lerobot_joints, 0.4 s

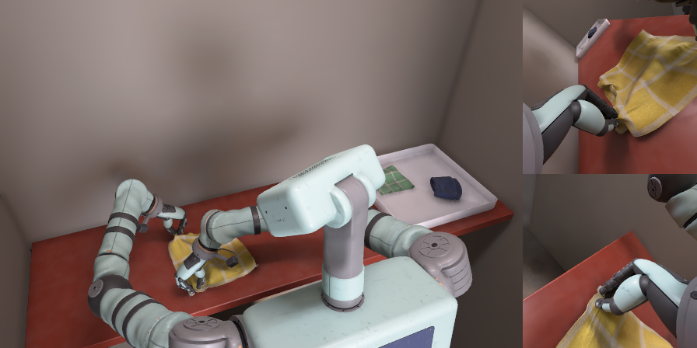R joints 86 9 -71 75 99 -63 0, 424 199 12, 0 -1 -100, -9 100 -1, 7, tips 12 21 104, 18 40 105, 4 40 105. L joints 66 43 -34 64 123 -98 -33, 606 191 38, 0 0 -100, -7 100 0, 0, tips 10 -33 103, 17 -39 105, 4 -38 105. Torso joints 191. Base. Camera -274 268 947, 72 -28 -63, -36 -93 -1
{"right_j1.pos": 85.6, "right_j2.pos": 9.3, "right_j3.pos": -71.2, "right_j4.pos": 75.2, "right_j5.pos": 99.2, "right_j6.pos": -62.5, "right_j7.pos": -0.5, "right_grip.pos": 8, "right_thumb_x.pos": 12.4, "right_thumb_y.pos": 20.9, "right_thumb_z.pos": 104.4, "right_index_x.pos": 17.6, "right_index_y.pos": 40.0, "right_index_z.pos": 104.8, "right_middle_x.pos": 3.8, "right_middle_y.pos": 40.2, "right_middle_z.pos": 104.8, "left_j1.pos": 66.0, "left_j2.pos": 42.7, "left_j3.pos": -34.2, "left_j4.pos": 63.6, "left_j5.pos": 122.7, "left_j6.pos": -98.2, "left_j7.pos": -33.2, "left_grip.pos": 0, "left_thumb_x.pos": 9.7, "left_thumb_y.pos": -33.1, "left_thumb_z.pos": 103.0, "left_index_x.pos": 17.5, "left_index_y.pos": -39.3, "left_index_z.pos": 104.6, "left_middle_x.pos": 3.9, "left_middle_y.pos": -38.3, "left_middle_z.pos": 105.2, "t1.pos": 190.9, "forward.pos": 0.0, "left.pos": 0.0, "turn_left.pos": 0.0}

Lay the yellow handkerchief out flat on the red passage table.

{"right_j1.pos": 86.0, "right_j2.pos": 9.9, "right_j3.pos": -70.8, "right_j4.pos": 76.2, "right_j5.pos": 99.6, "right_j6.pos": -62.9, "right_j7.pos": 0.3, "right_grip.pos": 1, "right_thumb_x.pos": 14.4, "right_thumb_y.pos": 40.8, "right_thumb_z.pos": 99.4, "right_index_x.pos": 16.2, "right_index_y.pos": 29.9, "right_index_z.pos": 100.2, "right_middle_x.pos": 3.6, "right_middle_y.pos": 35.0, "right_middle_z.pos": 102.4, "left_j1.pos": 66.4, "left_j2.pos": 43.2, "left_j3.pos": -34.2, "left_j4.pos": 64.4, "left_j5.pos": 123.2, "left_j6.pos": -98.6, "left_j7.pos": -32.3, "left_grip.pos": 0, "left_thumb_x.pos": 13.9, "left_thumb_y.pos": -45.8, "left_thumb_z.pos": 98.2, "left_index_x.pos": 16.3, "left_index_y.pos": -28.2, "left_index_z.pos": 99.0, "left_middle_x.pos": 4.2, "left_middle_y.pos": -32.5, "left_middle_z.pos": 101.9, "t1.pos": 190.6, "forward.pos": -0.1, "left.pos": 0.0, "turn_left.pos": 0.0}
